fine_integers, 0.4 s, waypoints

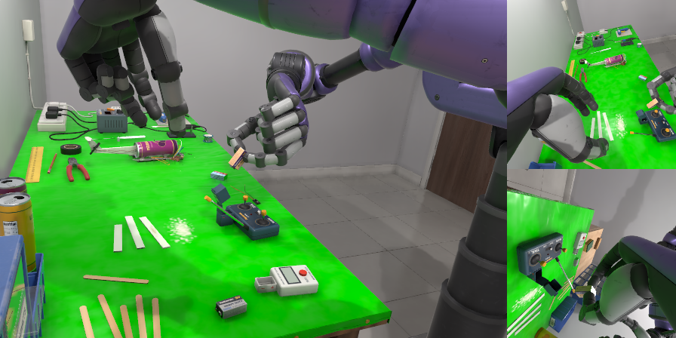R 617 -226 176, 87 25 -42, -35 92 -16, 1, tips 29 62 195, 32 98 198, 11 79 110, -17 75 97, -39 73 89. L 819 -111 289, -35 -9 -93, -33 94 4, 73, tips 27 -32 217, 41 -131 219, 11 -132 219, -17 -71 115, -37 -68 104. Camera 935 549 443, -39 -86 -33, -92 38 10
61749,-22606,17562,-4586,19518,656,62,2926,6165,19523,3203,9791,19807,1105,7903,10969,-1736,7514,9742,-3905,7322,8868,81860,-11122,28852,4740,-27296,363,7299,2653,-3226,21727,4108,-13104,21913,1092,-13186,21853,-1728,-7050,11533,-3702,-6840,10440

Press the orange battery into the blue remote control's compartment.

60850,-24073,10066,-1805,20928,1285,0,3231,7562,19024,3430,8386,19113,1108,7865,10992,-1784,7487,9765,-3837,7318,8870,81869,-11139,28878,4755,-27316,383,7270,2665,-3218,21728,4105,-13110,21911,1084,-13118,21843,-1739,-7045,11546,-3641,-6851,10447
